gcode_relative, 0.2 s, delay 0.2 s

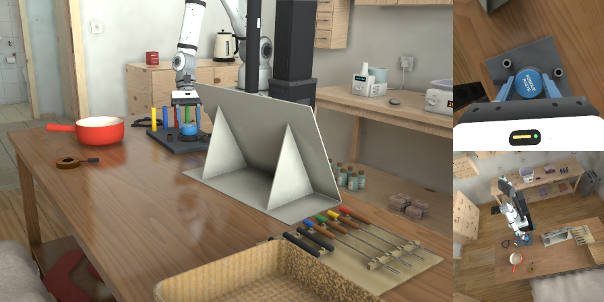R -44 419 70, -36 19 -91, 45 89 1, 55. Base. Camera -1220 1269 449, 72 -62 -31, -65 -76 1

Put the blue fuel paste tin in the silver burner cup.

G91 G1 X-0.4 Y0.4 Z-7.7 A0.0 B0.0 C0.0 S45.0
